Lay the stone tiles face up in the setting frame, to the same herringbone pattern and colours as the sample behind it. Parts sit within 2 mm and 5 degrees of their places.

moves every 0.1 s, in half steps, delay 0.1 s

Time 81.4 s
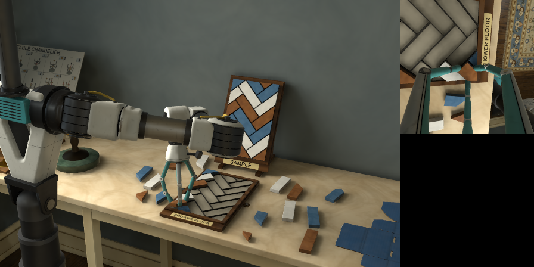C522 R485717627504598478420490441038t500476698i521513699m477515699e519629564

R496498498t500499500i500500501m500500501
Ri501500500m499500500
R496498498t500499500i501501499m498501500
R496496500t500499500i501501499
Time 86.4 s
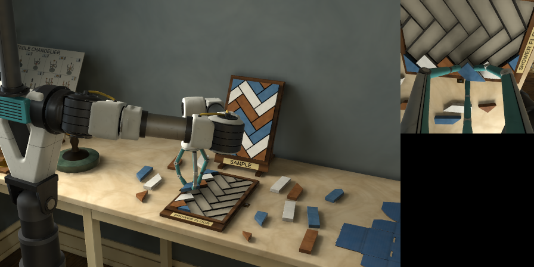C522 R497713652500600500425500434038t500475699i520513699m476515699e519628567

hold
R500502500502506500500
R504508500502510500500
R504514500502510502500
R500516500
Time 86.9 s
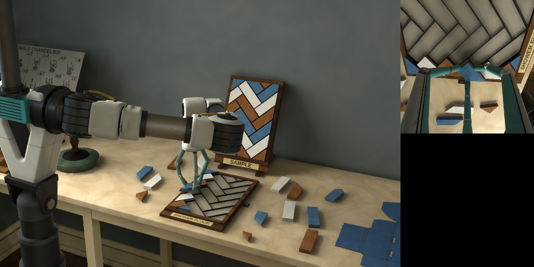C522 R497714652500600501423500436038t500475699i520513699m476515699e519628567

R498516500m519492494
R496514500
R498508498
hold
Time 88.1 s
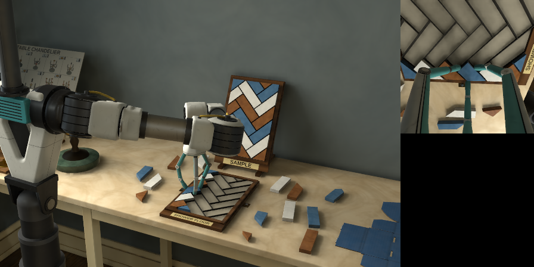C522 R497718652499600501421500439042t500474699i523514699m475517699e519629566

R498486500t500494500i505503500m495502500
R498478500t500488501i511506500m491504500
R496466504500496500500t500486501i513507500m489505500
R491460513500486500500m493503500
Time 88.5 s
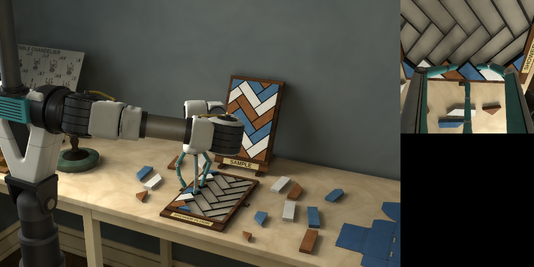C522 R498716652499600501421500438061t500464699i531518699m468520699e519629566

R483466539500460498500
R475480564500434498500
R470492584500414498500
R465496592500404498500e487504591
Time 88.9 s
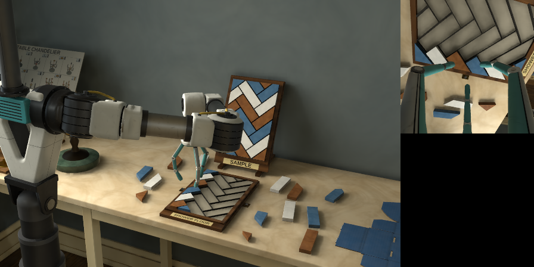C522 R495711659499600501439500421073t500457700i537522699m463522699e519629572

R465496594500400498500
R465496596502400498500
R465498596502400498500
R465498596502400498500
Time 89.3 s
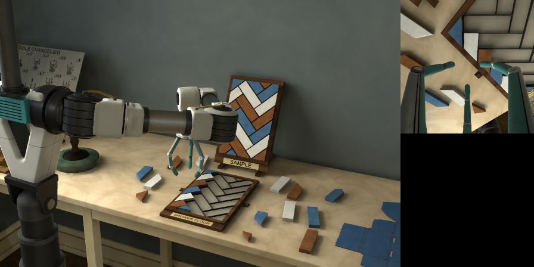C522 R490711675499600500491500400073t500457700i537522699m463522699e516629588

R465498596500398498500
R465498596500398500500
R465500596500400500500
R465506596502400500500
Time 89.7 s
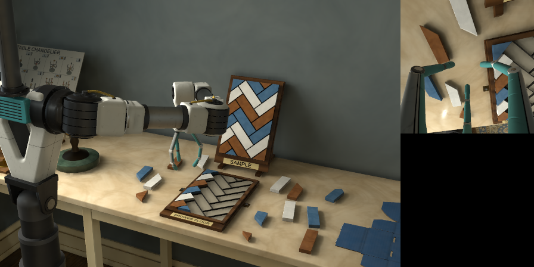C522 R485711692499600500547500412073t500457700i537522699m463522699e510630605

R465518596502400498500
R465530592502402498500
R471532574502420498500
R478528553502442500500
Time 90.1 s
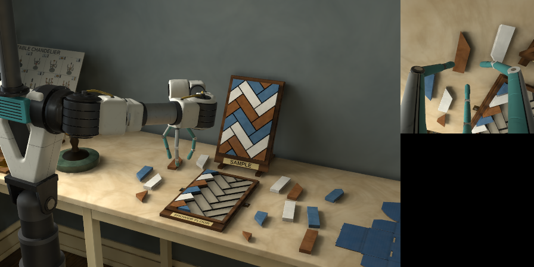C522 R480715708499600499587500451073t500457700i537522699m463522699e501632620

R488516529502466500500
hold
hold
hold
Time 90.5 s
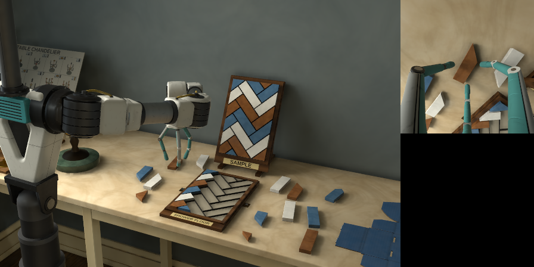C522 R478718713499600500595501469073t500457700i537522699m463522699e496633626

hold
hold
R498510500t500506500i496497500m505497500
R498522502t500511500i491494500m509494500
R498522502t500512500i490494500m510494500
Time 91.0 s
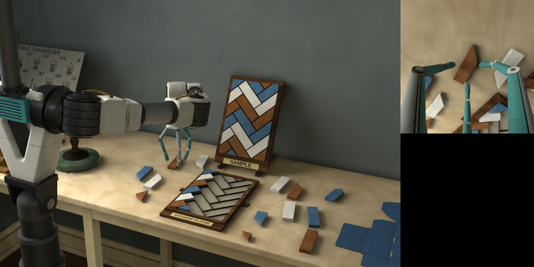C522 R478719713499600500595501470066t500461700i535520699m466520699e496633626

Rt500512500i490494500m510494500
Rt500511500i490494500m510494500
Rt500503499i498498499m502498499
R498500498t500507497i494494497m506493497
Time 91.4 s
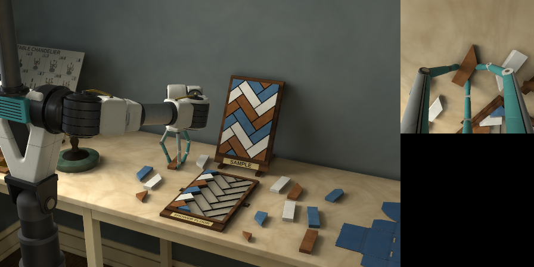C522 R478721714499600500595501470045t500471701i524516700m476516700e496635627

Rt500513495i488489495m512489495
Rt500515496i487489496m513488496
Ri490489497m510489496
Rt500514497i494489498m507489497
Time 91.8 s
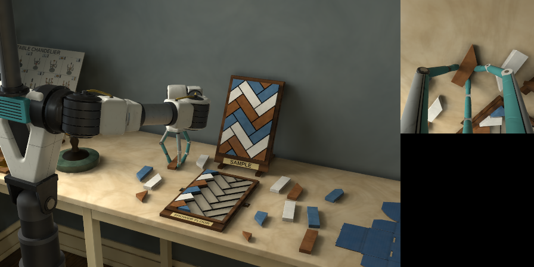C522 R478721713499600500595501470039t500471699i519515698m481515698e496635627

Ri495489498m506488497
hold
Ri496488497m505488497
R496490500
R496482498m504487497
R499460492500506500500i497488498
R504442478500516500500
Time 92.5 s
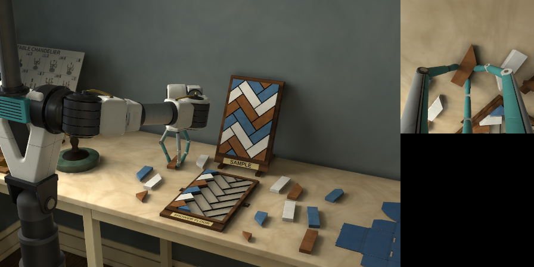C522 R478720713499600500595501469039t500470699i520513698m480513698e496635627

R512436443498544502500i490493496m511492496
R519446403496574504500
R527464372494598506500
R530480360494610506500
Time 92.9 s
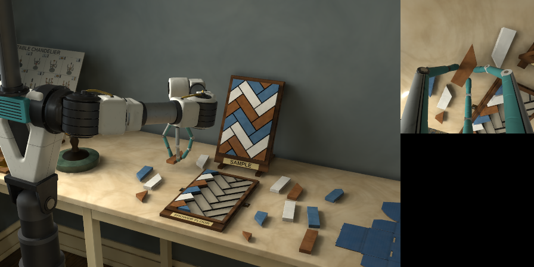C522 R480711703498600500583501444035t500470699i516514697m484514697e502631619

R530492356491614507500
R528496356489614507500e556494366
R528496356488614505500
R529496354486614505500
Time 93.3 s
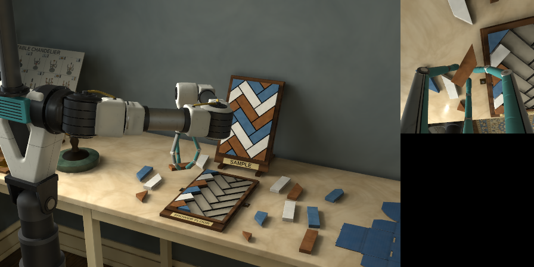C522 R486710679493600498533501405035t500470699i516514696m484514697e513631598

R528498356486614505500
R530496356484614503500
R530496356482614503500
R528498356482614503500
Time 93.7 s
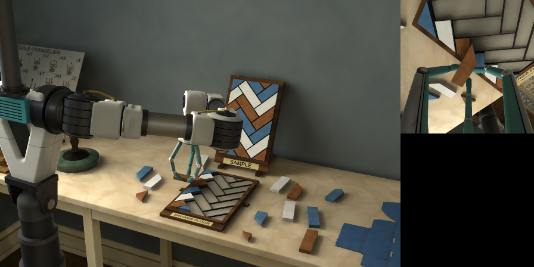C522 R490710655489599496468493405035t500470699i516514696m484514697e519629574

R528502356480614503500
R528506362480610501500
R522506387482590501500
R516506419486566501500
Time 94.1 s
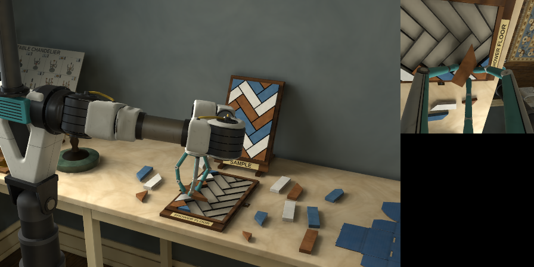C522 R495711631485599495418484445035t500470699i516514696m484514697e518625551

R507504452492538501500i495491498
hold
hold
hold
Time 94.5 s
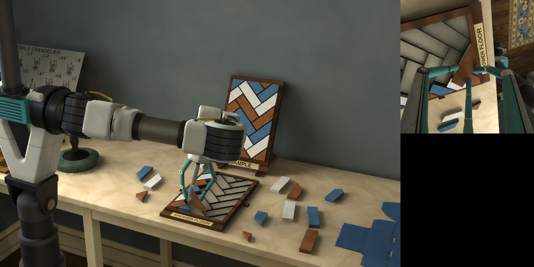C522 R497712623483598494408481465035t500470699i516514697m484514697e516622541

hold
R496508498500500496500m506490498
R496520498502502494500
R496526498
R498522498
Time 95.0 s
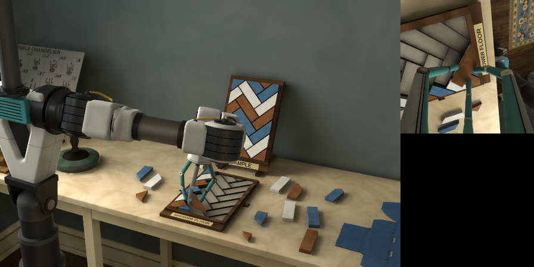C522 R497713623484599494408483466035t500470699i516514697m484514697e516622541

R498514500
hold
hold
hold
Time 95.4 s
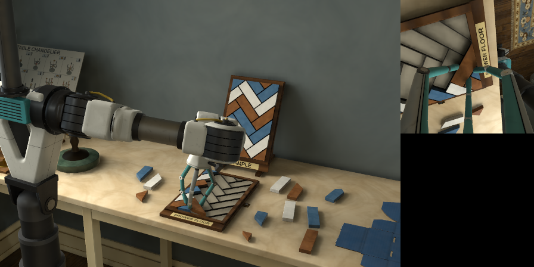C522 R497717623485599495407484466035t500470699i516514697m484514697e516623541

Rt500511497i496494499m504492498
Rt500504499i499498499m501497499
R496496498t500499500i501500500m499500500
Rt500499500i501501500m499501500
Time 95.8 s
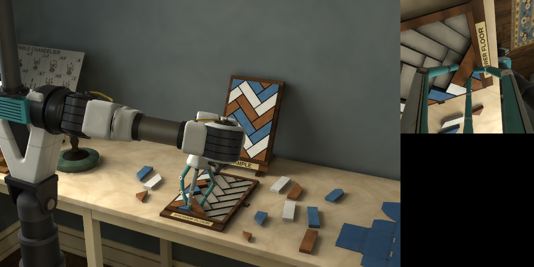C522 R497717623485599495407484466036t500469699i516514697m484514697e516623541

Rt500499500i502501500m498501500
R498494500t500498500i502501500m497501500
R498486500t500494500i509503501m490504501
R496478502t500489500i515505502m484506502
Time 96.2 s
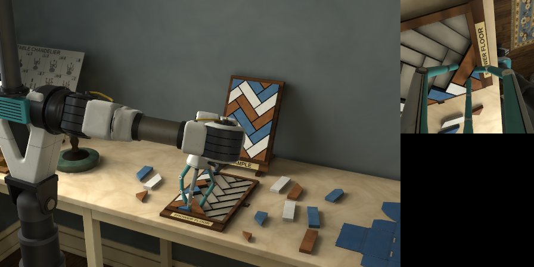C522 R497716623485599495407484466042t500466699i519516697m481516697e516623541

R492470505500502498500t500490500i516506502m484505502
R483466519500506498500t500496500m490503501
R458472551500516496500i505502500
R432482587498524494500i502500500e516520589
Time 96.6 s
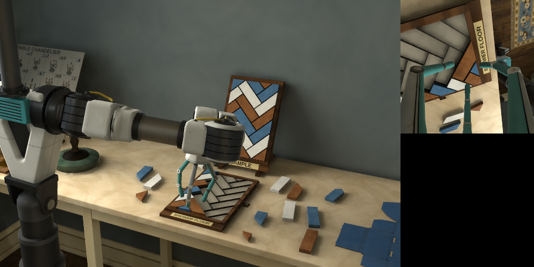C522 R496713624485599495407485467071t500456699i535522699m465521699e516622541

R412492612499532492500m499500500
R403496625499534490500m499500500
R399498627499536490500
R397498625499536490500
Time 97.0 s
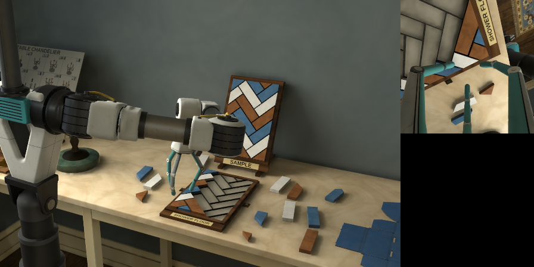C522 R482711643489599496402489485073t500457699i537522699m463522699e519627560

R397496627501536490500e477526657
R399496627501538490500e465520658
R399496627501538492500e455516653
R399500627503538492500
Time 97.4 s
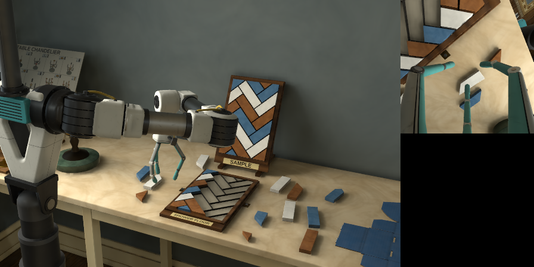C522 R466711665494600497400494506073t500457699i537522699m463522699e516632587

R399512627503536492500
R401528623503534492500
R417534600503528492500
R439534572502522494500
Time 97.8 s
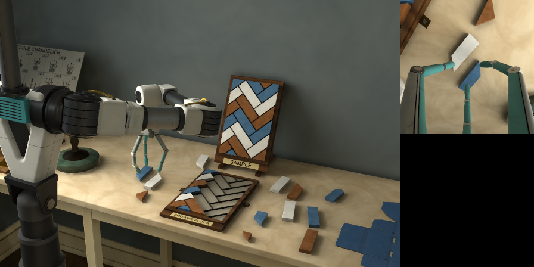C522 R451714686498600498404499526073t500457699i537522699m463522699e505635613

R465522538
hold
R494502504
R498500500
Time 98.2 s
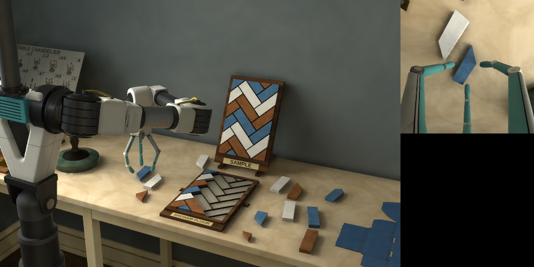C522 R445718693500600499406500534073t500457699i537522699m463522699e498638623

hold
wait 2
R498510502t500503500i498499500m502499500
R500522502t500508500i493496500m507496500
R498522502t500512500i490494500m510494500
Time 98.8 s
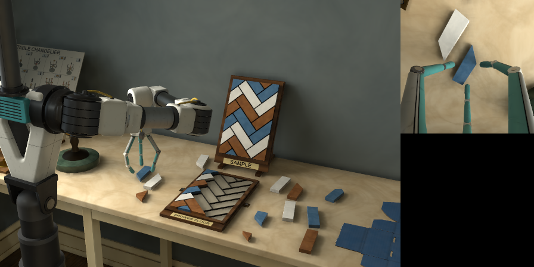C522 R445718693500600499406500533072t500458699i537521699m463521699e498638623

Rt500512500i490494500m510494500
R498502500t500512500i490494500m510494500
Rt500499500i491494500m505497500
Rt500505499i497496499m504496499
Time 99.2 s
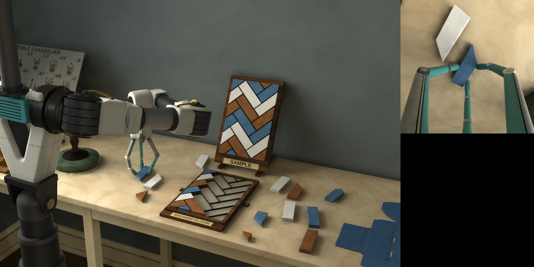C522 R445721694500600499406500533047t500470700i525516699m474516700e497640623

Rt500511497i493493497m509492497
Rt500517495i490491496m513489495
hold
Rt500517496i489488496m510488496
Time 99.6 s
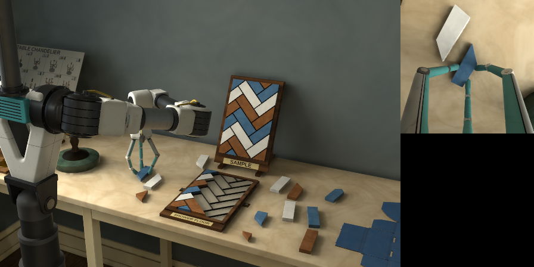C522 R445721694500600499406500533040t500471699i521515699m480515699e497640623

Rt500516497i491487497m508487497
Rm507486497
Ri493487497
R498490498
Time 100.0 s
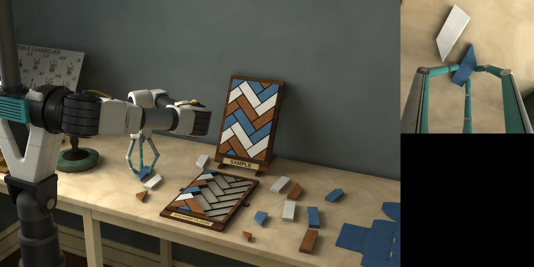C522 R445721694500600499406500533038t500470699i518514698m481513698e497640623

R498482498i495487497m506487497
R502460494502496500500
R513442487502486500500i496487497m505487497
R543438463502464500500
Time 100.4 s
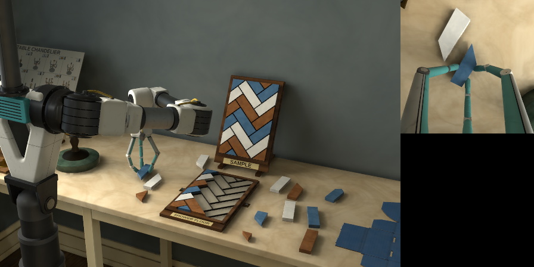C522 R446718693500600500405500532038t500469700i519513698m481513698e498639622

R573448437500440500500t500518495i497487497m504487497
R596466417498420500500
R607480409500412500500
R609492408500408500500t500518496i488492496m513492496
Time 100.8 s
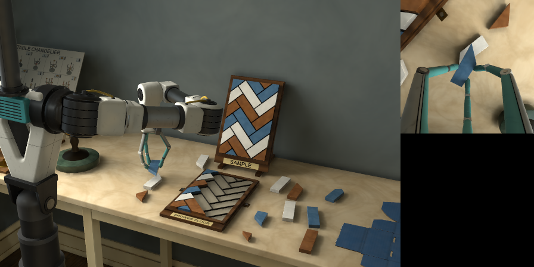C522 R458710683500600500400500498038t500469699i519512698m481512698e506633612

R609496408500408498500e553474376
R609498408498406498500e545472375
R609496408498406498500i493489497m506488497e537472374
R609496406498406500500e529476370
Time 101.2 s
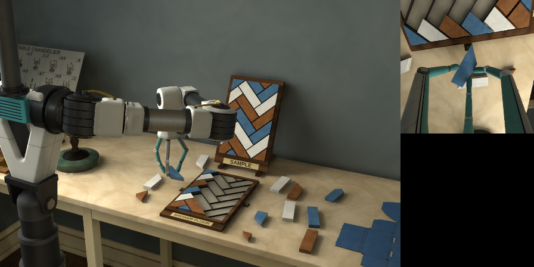C522 R477710668500600500415500448034t500470699i515514698m486514698e515629591

R609496408498408500500i495488497m504487497e521478371
R609496406500406500500e513478373
R609498408500406498500i493491497m508491497e507476374
R609498408500406498500
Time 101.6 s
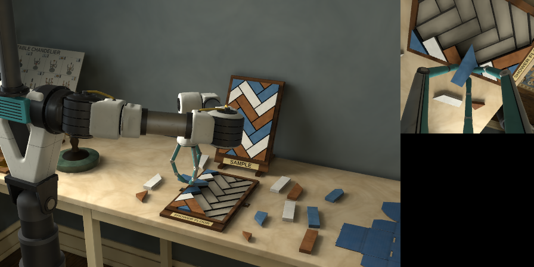C522 R495710652500600500453500412034t500470699i515513698m485513698e519625570

R611498408500406498500
R611502408500406500500
R607510409500410500500m506489497
R586514424500426500500
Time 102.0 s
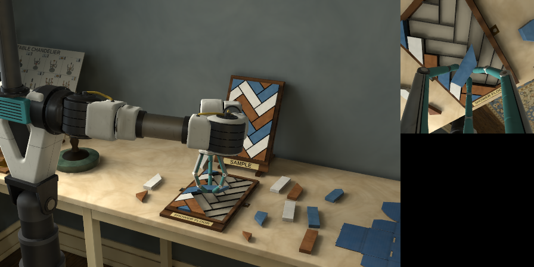C522 R514711637500600500505500400033t500470699i515514698m486514697e519622551

R562514444500446498500
R534508470500468498500
hold
R502498496
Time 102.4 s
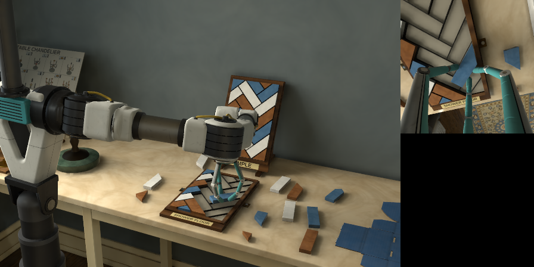C522 R524713628500600500534500406033t500470699i515514698m486514697e517620541

hold
hold
hold
R496508500502500498500
R496520500504500496500
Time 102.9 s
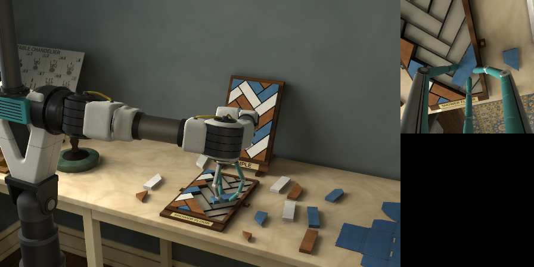C522 R525713628500600500535500406033t500470699i515514698m486514697e517620541

R496526498
R496522500
R496514500
hold
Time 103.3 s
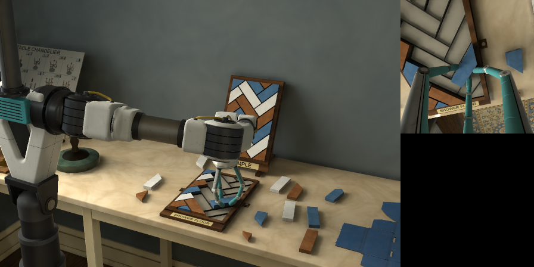C522 R525718628502600502535501406033t500470699i515514698m486514697e516621541

hold
Ri493489497m505488497
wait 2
Rt500509498i497495498m503494499
R498498500t500501500i500501500m500500501
Rt500499500i501500500m499500500
Rt500499500i502500500m498501500
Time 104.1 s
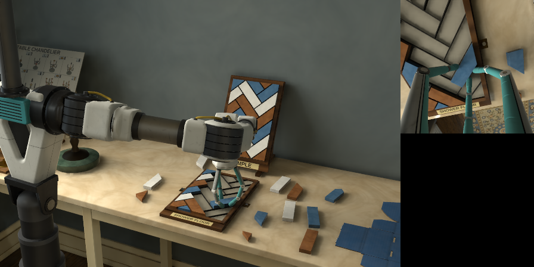C522 R525718628502600502535501406034t500469700i515514698m486514697e517621541

R496496498t500499500i502501500m498501500
R496494498t500498499i503501500m497502500
R496486498t500492499i513505501m485506501
R496478500t500487500i518506502m480507502
